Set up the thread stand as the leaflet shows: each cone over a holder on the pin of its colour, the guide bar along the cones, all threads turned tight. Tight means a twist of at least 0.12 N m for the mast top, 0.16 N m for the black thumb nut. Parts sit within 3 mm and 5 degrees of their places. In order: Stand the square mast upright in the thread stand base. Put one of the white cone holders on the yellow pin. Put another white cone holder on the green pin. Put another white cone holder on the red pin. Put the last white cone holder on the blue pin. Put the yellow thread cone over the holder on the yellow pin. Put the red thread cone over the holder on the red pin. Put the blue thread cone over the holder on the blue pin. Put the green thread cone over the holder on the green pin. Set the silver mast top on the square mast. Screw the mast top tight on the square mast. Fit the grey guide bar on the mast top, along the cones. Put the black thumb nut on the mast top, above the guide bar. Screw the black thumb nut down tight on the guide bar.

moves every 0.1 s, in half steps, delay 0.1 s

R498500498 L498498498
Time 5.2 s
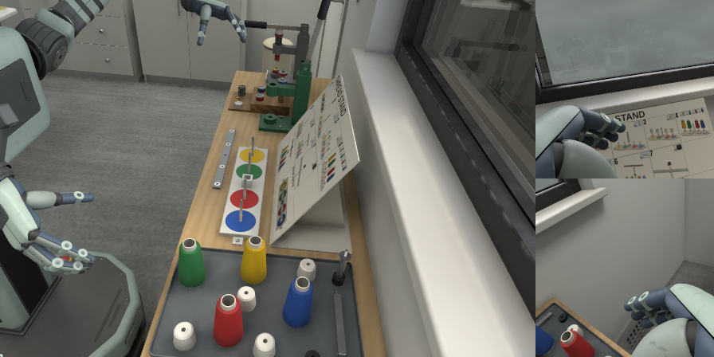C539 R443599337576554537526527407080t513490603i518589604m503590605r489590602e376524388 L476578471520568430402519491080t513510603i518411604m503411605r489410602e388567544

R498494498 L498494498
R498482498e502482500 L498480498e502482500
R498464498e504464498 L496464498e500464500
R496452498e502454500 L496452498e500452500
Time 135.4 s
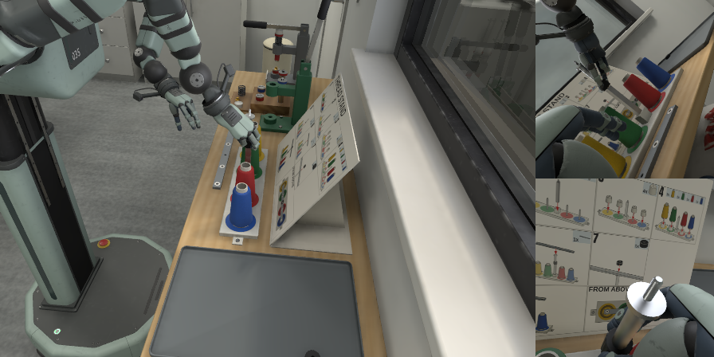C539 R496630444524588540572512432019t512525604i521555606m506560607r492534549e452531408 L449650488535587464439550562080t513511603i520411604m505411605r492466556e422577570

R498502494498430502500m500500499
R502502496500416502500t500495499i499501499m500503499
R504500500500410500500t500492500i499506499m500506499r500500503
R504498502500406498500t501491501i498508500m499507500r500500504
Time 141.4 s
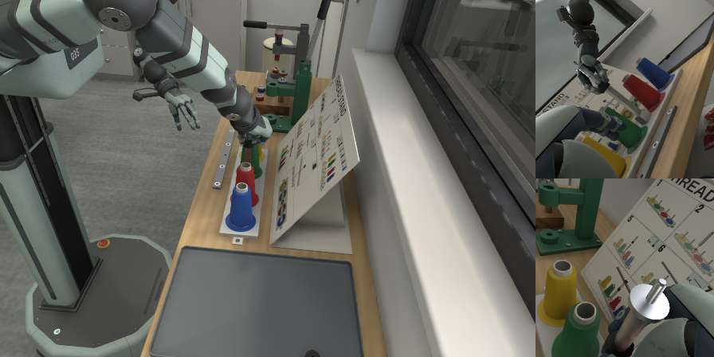C539 R495631444474589537593512536017t512524604i520552605m505557606r492534552e452534380 L449650488535587464439550562080t513511603i520411604m505411605r492466556e421577570

R488500496500596502500r500500498
R486500498500592502500r500500498
R486500498500590502500t501515496i499492498m500487495
R486500500498580502500t500506498i499497499m500494498r500501500
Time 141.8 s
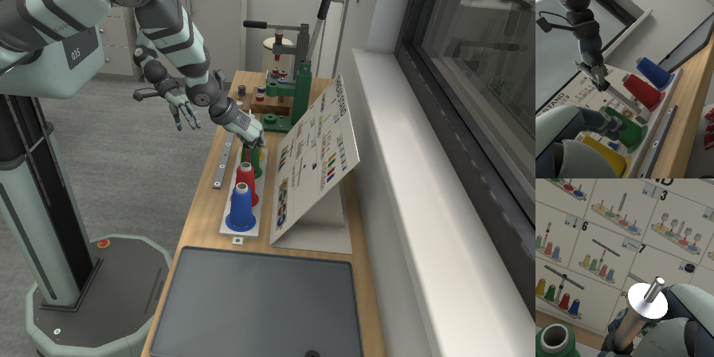C539 R496631444505589546594512467017t514525604i520553605m504557606r492534550e452530393 L449650488535587464439550562080t513511603i520411604m505411605r492466556e421577570

R486500500498562502500t499500500i499500500m501500500r500500501
R488500498500520502500t499499500i499500500m500501500
R492500496500476502500i500500499
R496502494500442502500t500498500i500499499m499499499
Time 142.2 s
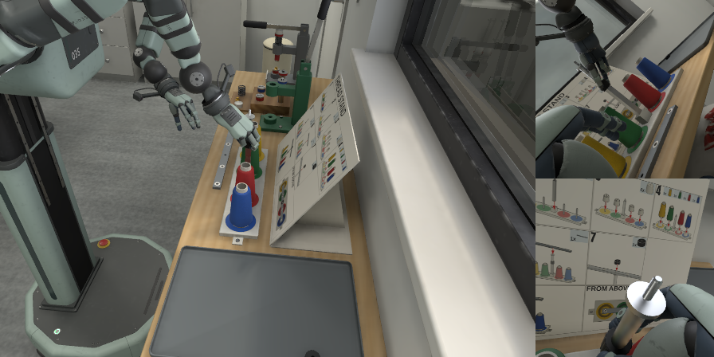C539 R495630444523589540573512433020t513524604i520556606m505559607r492534550e452531407 L449650488535587464439550562080t513511603i520411604m505411605r492466556e422577570

R500502496500422502500t500497500i500499499m500501499
R502500500500412500500t500494500i499503499m500505499r500500501
R504498502500408498500t500492500i499506500m500507500r500500503
R506498504502404498500i499507500m500504500r500500504
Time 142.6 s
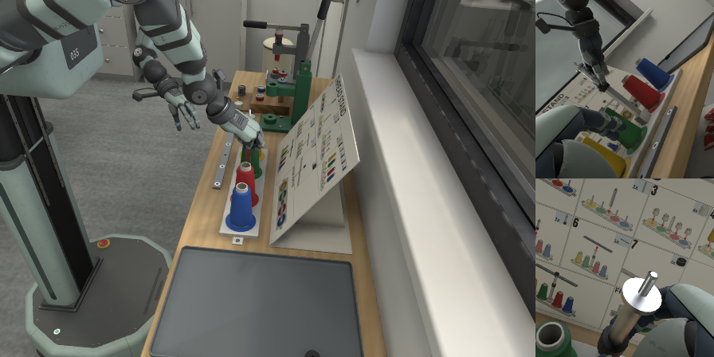C539 R495631443499589545596512477026t513521604i520559605m505561606r492534550e451530390 L449650488535587464439550562080t513511603i520411604m505411605r492466556e422577570

R506498504502398500500i500504500m501501500r500500504
R508498502500392498500i500501500
R506498502500390498500r500500502
R504500504500390498500t500502500m500498499
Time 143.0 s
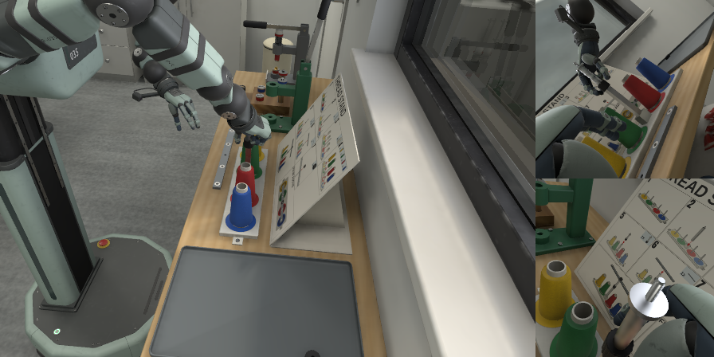C539 R495631444469589533587513548036t513515604i520565605m505565606r492534554e452535381 L448650488535587464439550562080t513511603i520411604m505411605r492466556e421577570

R500500506500392500500t500506500i500496500m500494499
R496500506500396500500t500509500i500493500m500491500
R494498504500414500500t500510500i500490500m500489500
R494498500500442500500t500503500i500490500m500496500
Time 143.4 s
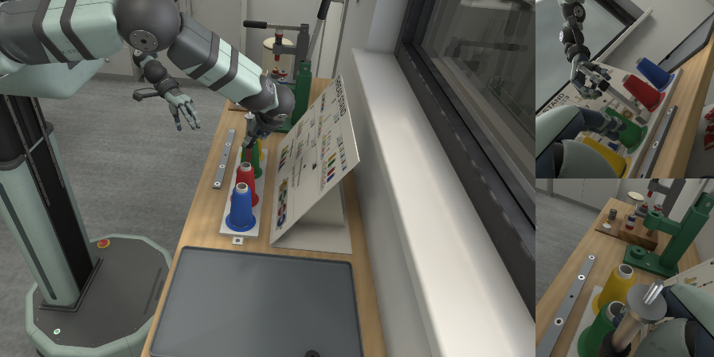C539 R496631444455589500526512596028t513520604i520561605m505560605r492534555e458548392 L449650488535587464439550562080t513511603i520411604m505411605r492466556e422577570

R496498498500490500500t499498500i500496500m500495500
R496498496500536500500t499500499i500498500m500499499
R498496492502574500500t500510498i500499500m500496499r500500499
R496496490502596502500t501519495i499495498m499493497r500500497e479438432
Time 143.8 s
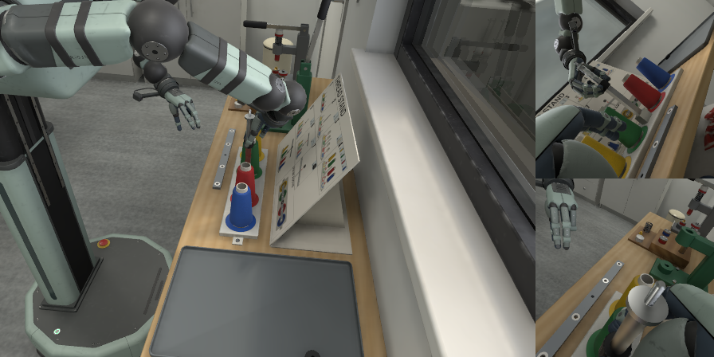C539 R495631444455589495514513598021t513520605i520553605m506555606r492534556e459550395 L449650488535587464439550562080t513511603i520411604m505411605r492466556e422577570

R494498492500606502500t503523493i499492497m499489496e473442433
R494498494500608500500t503520493m499488495
R494498494500608500500t503520493i499492497m500486494r500500498
R492498494500608502500r500500498
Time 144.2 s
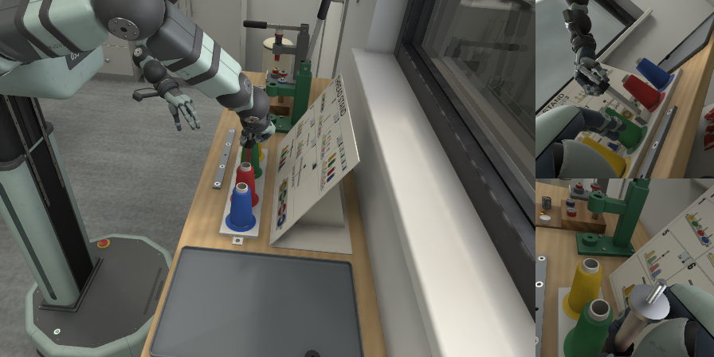C539 R495631444464589528577512562017t512524604i520552605m505556606r492534553e453537381 L449650488535587464439550562080t513511603i520411604m505411605r492466556e421577570

R490498494500602502500r500500498
R490498496500596502500t504519494m498485494r500500498
R488500496498594502500
R488500496498592502500t503517494m498483493r500500498
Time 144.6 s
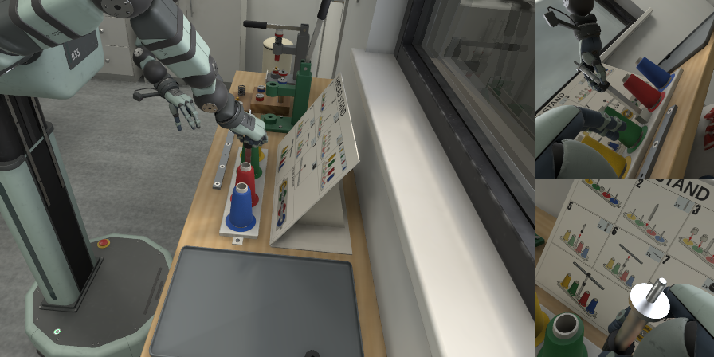C539 R496631444493589546599512492016t513526604i520552604m506557606r492534551e452531385 L449650488535587464439550562080t513511603i520411604m505411605r492466556e421577570

R486500498500584502500t501510497i499495499m500490497r500500499
R486500498500572502500t499501500i500499500m501498500r500500501
R486500498500546502500t498499500i500500499m501500500
R490500496500502502500t498499500i500500499m500500499
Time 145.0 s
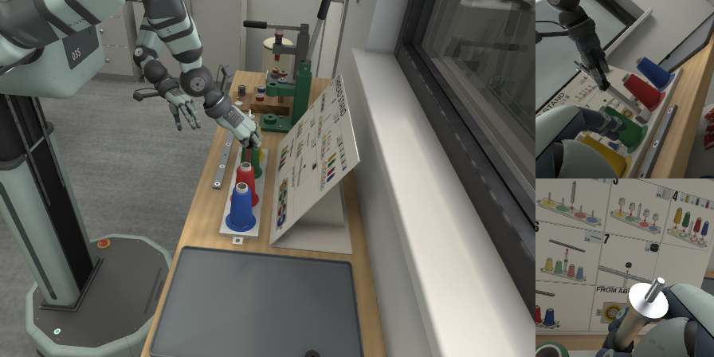C539 R496630444521589542576512436017t515526604i520554605m506558606r492534549e452531405 L449650488535587464439550562080t513511603i520411604m505411605r492466556e422577570

R494502494500460502500t499499499m500500499
R498502494500432500500t499499499i499499499
R502500496500416500500t500496500i499501500m500503500
R504498500500410500500t499490500i499505500m499506499r500500502
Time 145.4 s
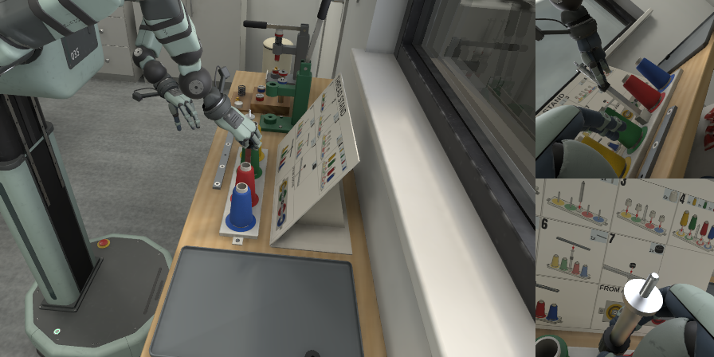C539 R495631443512589545587512453022t513524604i521558605m506560606r492534550e452530397 L448650488535587464439550562080t513511603i520411604m505411605r492466556e422577570

R504498502500408500500i499507500r500500503
R506498504500406498500i499507500m499502499r500500504
R508498504500402498500i500503500
R506498502500400498500i501500500r500500502
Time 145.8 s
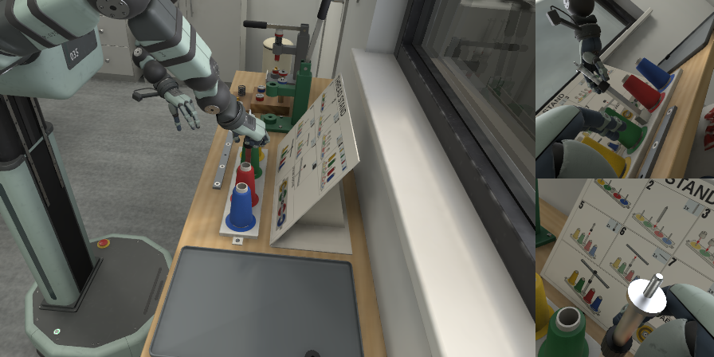C539 R495631443481589541598513517037t512515604i519564605m506566605r492534553e451532381 L448650488535587464439550562080t513511603i520411604m505411605r492466556e421577570

R504498502502404498500t500501500m500499500
R502498502502420498500t500502500
R498500502500440500500t501509500i500497500m500497500r500500499
R496500500500468500500t500500501i500498500m500499500r500500501
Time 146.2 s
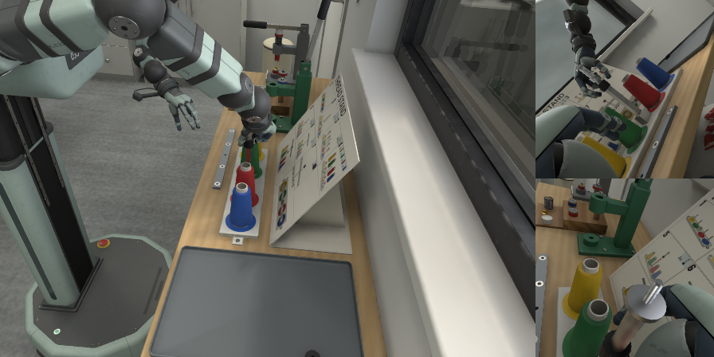C539 R496631444460589521565512575036t512515604i520565605m505565605r492534555e455539384 L449650488535587464439550562080t513511603i520411604m505411605r492466556e421577570

R496498498500490500500t500506500i499497500m500496500r500501500
Rt500496500i500500501m500500501r500500501
R498498498500500500500t500497500i500501500m500501500
Ri500501500
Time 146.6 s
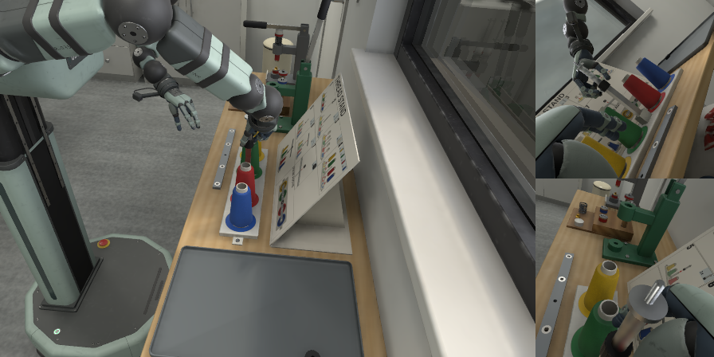C539 R495631444457589514553512584029t513520604i520562605m505562605r492534555e456541386 L449650488535587464439550562080t513511603i520411604m505411605r492466556e421577570

Rt500501501i500498500m500498500
R500500498t500505500i500495500m500495500
R500500496500502500500
R500500496t500506500i500495500m500495500
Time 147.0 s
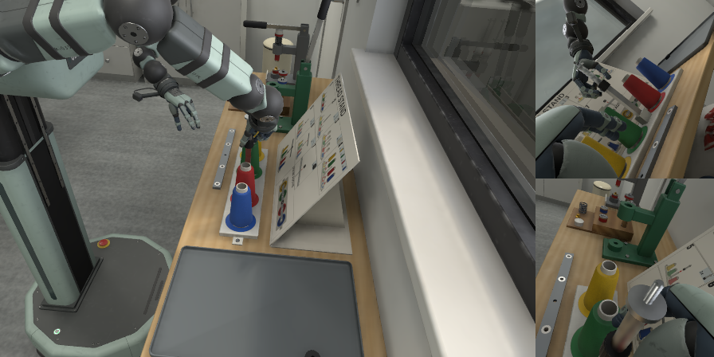C539 R496631444457589514553512584031t513518605i520561605m505561605r492534556e456542386 L449650488535587464439550562080t513511603i520411604m505411605r492466556e421577570

R498500496500502500500i500495500m500495500
R498500498500502500500t500504500i500495500m500495500
R498498498500504500500t500499500i500495500m500499500
R498498498500514500500i500495500
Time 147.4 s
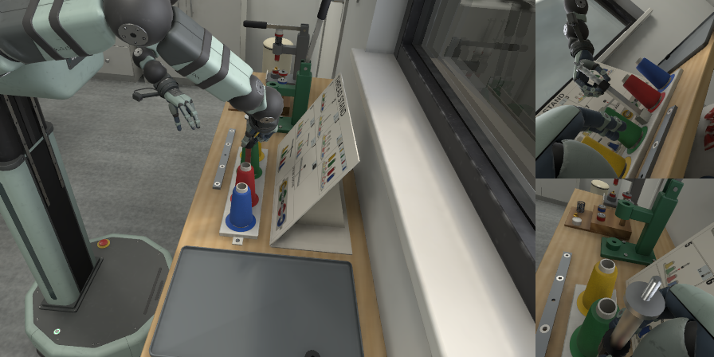C539 R496631443457589515555512583021t513522605i520555605m505557606r492534556e456542386 L449650488535587464439550562080t513511603i520411604m505411605r492466556e421577570

R496498496500528500500t501517495i499493498m500491497r500500499
R494498494500546500500t504535485i498486494m499483492r500500497
R496498494500562500500t505537482i497485493m499482491e487480470
R496498494500570500500t505535483i497484493m499481491
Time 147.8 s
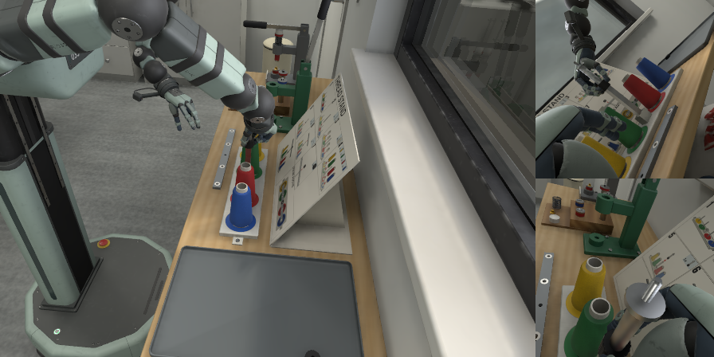C539 R496631443461589523570513570017t512524604i520552605m506556605r492534555e454539383 L449650488535587464439550562080t513511603i520411604m505411605r492466556e421577570

R496498494500568500500r500500498
R496498494500558500500t507537479i497482492m498478489r500500498
R498498496500542500500t510541476i497480491m496476487r500500498
R498498494500524500500t512543472i497477489m496473485r500500498
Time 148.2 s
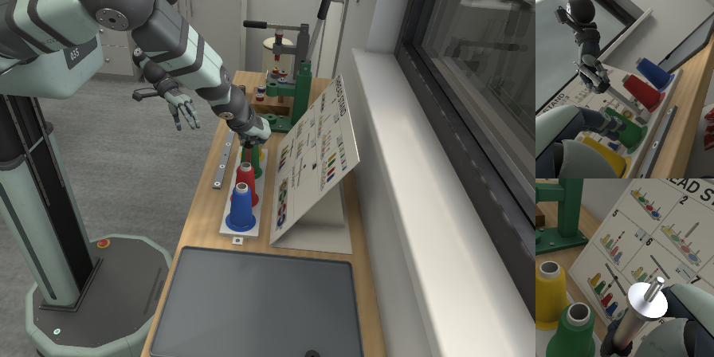C539 R496631444476589539595512530016t508526604i519552605m507557606r492534552e452534380 L448650488535587464439550562080t513511603i520411604m505411605r492466556e421577570

Rt514543472r500500498
Rm501473485r500500498
R500498496r500501498
R500498496500502500500
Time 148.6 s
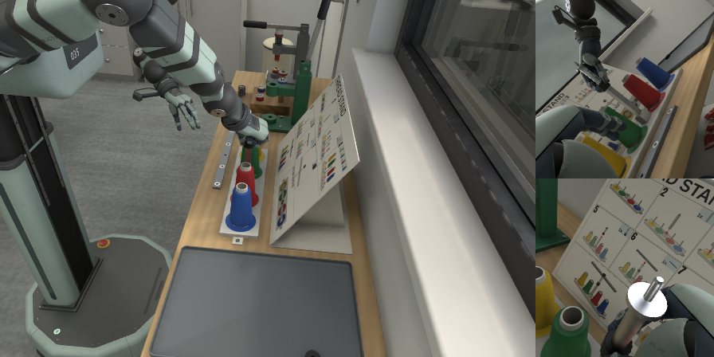C539 R496631443480589541597512520015t509526604i520552605m506557606r492534549e451533380 L449650488535587464439550562080t513511603i520411604m505411605r492466556e422577570

R500498496500518500500
R498500494500538500500
R496500494500548500500r500501499
R496500494498548502500
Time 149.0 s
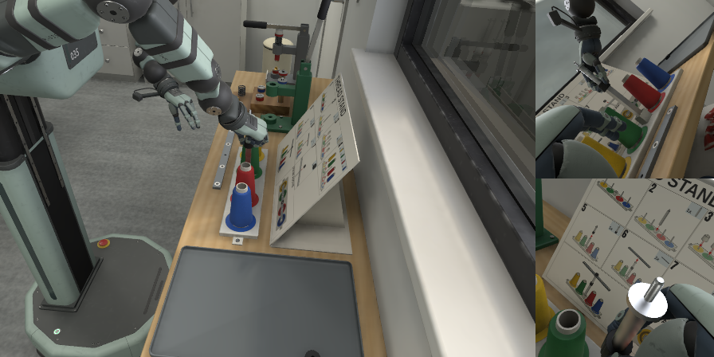C539 R496631444486589544599512506015t508526604i520552605m505557606r492535548e451533382 L449650488535587464439550562080t513511603i520411604m505411605r492466556e422577570

R498500494498532502500t515543471m499472484
hold
hold
R498500492500512500500t518542471r500501499
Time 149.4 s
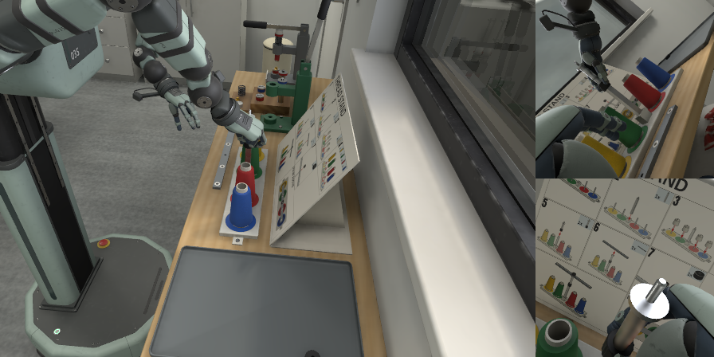C539 R496631444496589545598512484014t505527603i520551605m505557606r492536547e452531387 L449650488535587464439550562080t513511603i520411604m505411605r492466556e422577570

R498500494500524500500
R498500494500528500500
R498500492500526500500t520542471i496477488m498471483
R498500492500518500500
